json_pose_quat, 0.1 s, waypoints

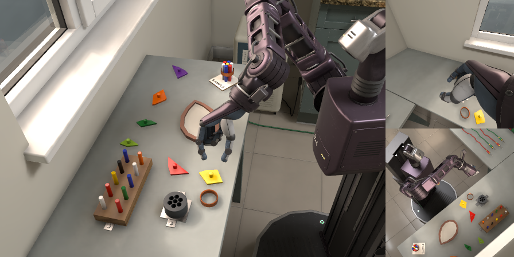R 427 164 298, 11 57 -81, 95 -29 -7, 17, tips 13 19 105, 13 60 105, 5 37 62, -8 33 56, -18 32 50. Base. Camera 477 672 874, -1 -72 -70, -100 7 -5
{"arm": {"position": [0.427, 0.164, 0.298], "rotation": [0.209, -0.772, -0.557, -0.224], "gripper": 0.017, "thumb": [0.013, 0.019, 0.105], "index": [0.013, 0.060, 0.105], "middle": [0.005, 0.037, 0.062], "ring": [-0.008, 0.033, 0.056], "little": [-0.018, 0.032, 0.050]}, "base": [0.000, 0.000, 0.000]}

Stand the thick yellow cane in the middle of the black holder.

{"arm": {"position": [0.499, 0.145, 0.290], "rotation": [0.219, -0.774, -0.542, -0.245], "gripper": 0.008, "thumb": [0.013, 0.023, 0.104], "index": [0.013, 0.054, 0.104], "middle": [0.006, 0.036, 0.062], "ring": [-0.009, 0.033, 0.055], "little": [-0.018, 0.033, 0.052]}}
